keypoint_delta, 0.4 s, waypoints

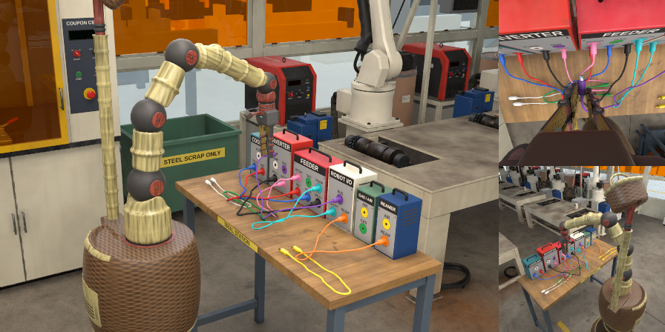R 81 732 2220, 6 100 3, 48 0 -88, 15. Base. Camera 958, 0 34 94, 100 -1 0

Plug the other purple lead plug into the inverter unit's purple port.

R503583568505501489492501515 B500500500
